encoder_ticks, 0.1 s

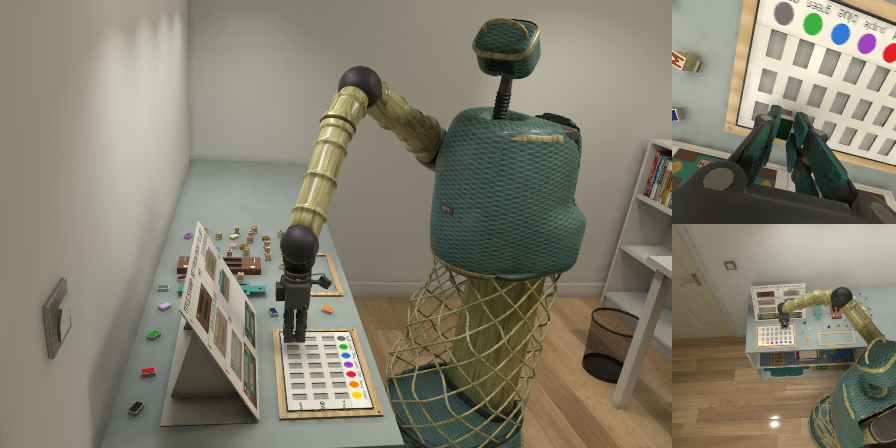R joints 122 -15 28 78 -22 -46 65, 790 169 53, -1 1 -100, 37 93 0, 18. Torso joints 611. Base. Camera 1333 1163 799, -50 -78 -37, -86 50 9
3432,1882,2363,2937,1798,1524,2782,18,611,0,0,2048

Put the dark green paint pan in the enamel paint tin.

3429,1881,2361,2937,1796,1526,2777,0,611,0,0,2048
